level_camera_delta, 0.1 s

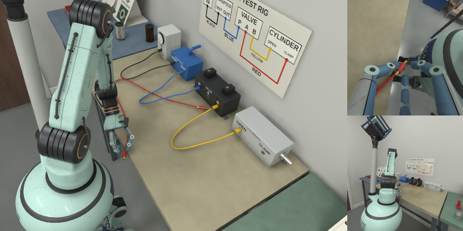R -191 905 652, 25 71 -66, -95 5 -30, 30, tips 0 -23 147, 20 11 147, -20 11 147. Base. Camera 924, 2 73 68, 100 -2 0

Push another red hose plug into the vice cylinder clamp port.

R504509499500500500499t500500500i500500500m500500500
